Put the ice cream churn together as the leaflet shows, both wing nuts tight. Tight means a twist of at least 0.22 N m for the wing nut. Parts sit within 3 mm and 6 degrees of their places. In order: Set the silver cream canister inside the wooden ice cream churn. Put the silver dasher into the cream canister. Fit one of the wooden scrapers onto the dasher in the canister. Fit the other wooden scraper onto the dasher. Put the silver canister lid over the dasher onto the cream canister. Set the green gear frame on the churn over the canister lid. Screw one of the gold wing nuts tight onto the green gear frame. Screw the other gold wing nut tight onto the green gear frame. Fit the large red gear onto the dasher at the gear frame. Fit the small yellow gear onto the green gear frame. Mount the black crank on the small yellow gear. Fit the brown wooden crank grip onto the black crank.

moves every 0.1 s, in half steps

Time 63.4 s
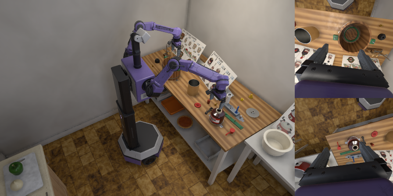C547 R613791506500600500458500591094e540729547 L557800681500600500458500591094e475726677

hold
R487518494500492500500
R469546483500478500500
R455572485500466500500
R453586499500460500500
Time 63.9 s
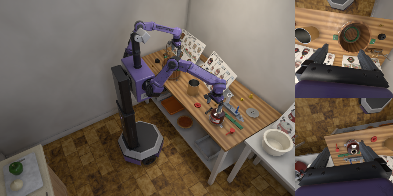C547 R608799504500600500447500585094e538728547 L557800681500600500458500591094e475726677

R463586527500458500500
R479578556500458500500e491498530
R492568578500456500500
R501564590498456501500
R504554595500458500500
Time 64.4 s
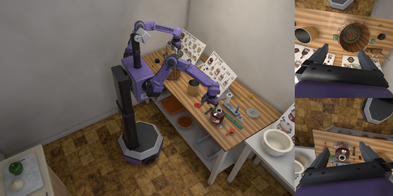C547 R605815517500600500423500564094e536727552 L557800681500600500458500591094e475726677

R508544599500458500500
R511522602502458499500
R518498604500458500500
R522476602500458500500e485500532
R525460599500458500500e486500528
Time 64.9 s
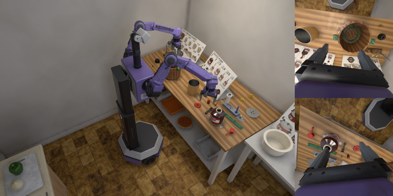C547 R608816538500600499407500537094e534727559 L557800681500600500458500591094e475726677

R520462578502466499500e489498518
R511474547
R504490518502492499500
hold
hold
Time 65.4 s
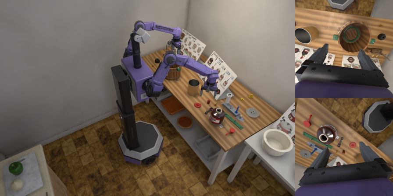C547 R610813546500600500403500526094e533727561 L557800681500600500458500591094e475726677

hold
Le499504509
Le496514539
Le496528569
Le497542592
